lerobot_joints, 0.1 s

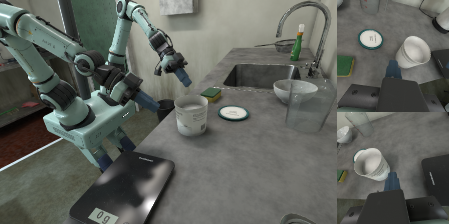R joints -2 -4 2 124 -28 4 15, 428 -181 1035, 76 21 -62, 14 -98 -15, 0. L joints -36 8 -16 117 -60 7 53, 447 35 1036, 70 -35 -62, -32 -93 17, 0. Torso joints 292. Camera 713 -594 1284, -44 76 -48, 89 46 -9
{"right_j1.pos": -2.3, "right_j2.pos": -4.1, "right_j3.pos": 1.5, "right_j4.pos": 123.5, "right_j5.pos": -28.3, "right_j6.pos": 4.3, "right_j7.pos": 14.8, "right_grip.pos": 0, "left_j1.pos": -36.2, "left_j2.pos": 8.0, "left_j3.pos": -15.6, "left_j4.pos": 116.7, "left_j5.pos": -60.2, "left_j6.pos": 7.4, "left_j7.pos": 52.8, "left_grip.pos": 0, "t1.pos": 292.1}

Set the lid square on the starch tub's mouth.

{"right_j1.pos": 10.2, "right_j2.pos": -1.6, "right_j3.pos": 12.4, "right_j4.pos": 126.9, "right_j5.pos": -16.6, "right_j6.pos": -6.3, "right_j7.pos": 2.2, "right_grip.pos": 0, "left_j1.pos": -54.2, "left_j2.pos": 11.7, "left_j3.pos": -36.9, "left_j4.pos": 118.5, "left_j5.pos": -58.7, "left_j6.pos": -1.6, "left_j7.pos": 52.5, "left_grip.pos": 0, "t1.pos": 291.6}
